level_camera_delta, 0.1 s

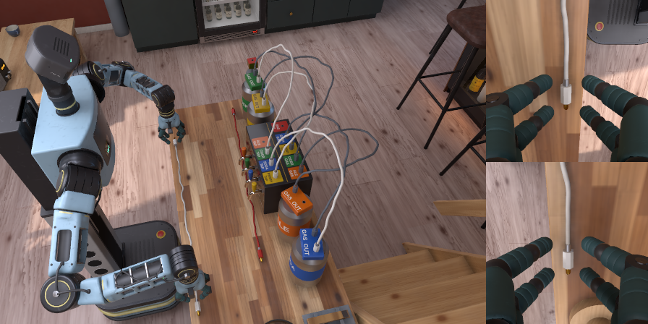R -182 1143 432, -1 100 2, 98 0 21, 27, tips 18 -22 131, 19 22 131, -19 22 131, -19 -22 131. L -321 1143 1080, 0 100 -1, -98 0 -21, 28, tips 18 22 131, 19 -22 131, -19 -22 131, -19 22 131. Base. Camera 1206, -2 77 64, 100 3 0

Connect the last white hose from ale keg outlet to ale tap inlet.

R501508501500500500497t500502500i500498500m500498500r500502500 L501508500500500500497t500498500i500502500m500502500r500498500
